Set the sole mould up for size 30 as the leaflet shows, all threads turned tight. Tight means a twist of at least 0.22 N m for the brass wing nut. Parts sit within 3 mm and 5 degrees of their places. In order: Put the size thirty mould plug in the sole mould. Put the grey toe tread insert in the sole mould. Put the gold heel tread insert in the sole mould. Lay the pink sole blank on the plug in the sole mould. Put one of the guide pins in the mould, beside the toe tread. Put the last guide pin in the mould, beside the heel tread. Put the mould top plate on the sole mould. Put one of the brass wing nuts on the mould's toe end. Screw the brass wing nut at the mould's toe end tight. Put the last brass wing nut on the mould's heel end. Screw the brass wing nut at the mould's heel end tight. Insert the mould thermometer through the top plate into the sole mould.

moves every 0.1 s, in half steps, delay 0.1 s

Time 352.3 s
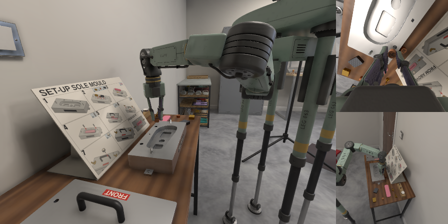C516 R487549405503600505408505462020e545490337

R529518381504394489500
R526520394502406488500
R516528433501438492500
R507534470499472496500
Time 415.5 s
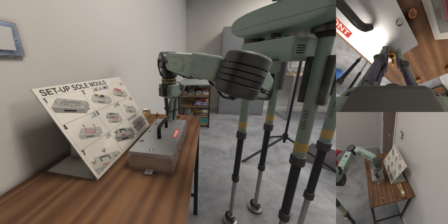C516 R502551415500600500437500578023e542503335

R500496500
R500474500500498500500
R503456497500498500476
R514464484
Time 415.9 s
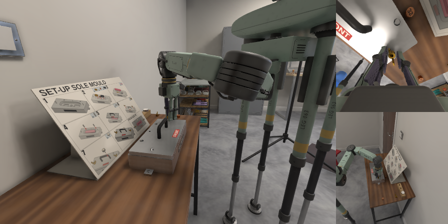C516 R502549415500600500439500580024e542502335

R521486472e537484481
R520504473e538482482
R511512481500498500500e530482488
R487518476500494500500e518494492
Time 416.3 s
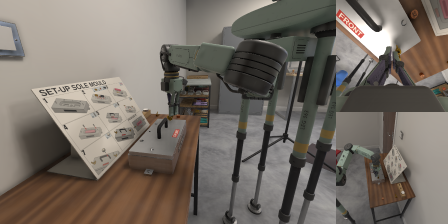C516 R505545411500600500439499579000e548498332

R463520472501490498500
R448514485501488498500
R447506510500490500500
R460500534497490501500
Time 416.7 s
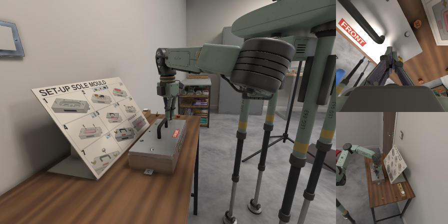C516 R499549407501600501434500576000e549498332

R479500546499488502500
R506500553499488502500
R528500553500488500500
R542500549502490501500
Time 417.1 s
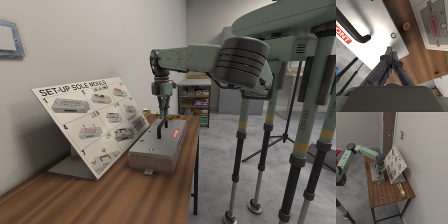C516 R494549414500600500429500570000e541496338

R548500543502488501500
R549500522500488500500
R547500494500488500500
R540500468501488498500
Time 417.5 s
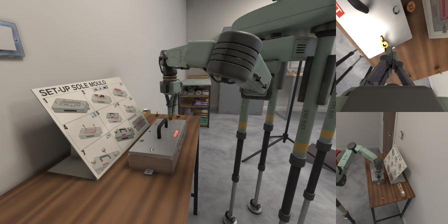C516 R504549423500600500423500564000e540493340

R532502454501488498500
R507502447500488500500
R484502450500490500500
R472500449500488500500
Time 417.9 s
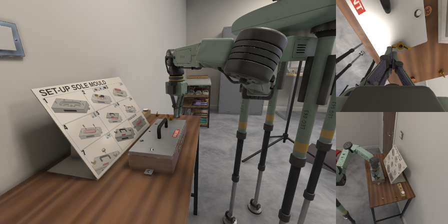C516 R509549415500600500418499558000e549494334

R466500453498488499500
R454500468498488499500
R445500493500488500500
R448500519500488500500
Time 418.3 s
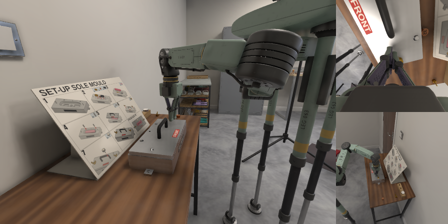C516 R502549406500600500414500551000e552495331

R465502538500490500500
R490500552499490502500e456504528
R510500559499488502500e461504526
R524500562501488503500
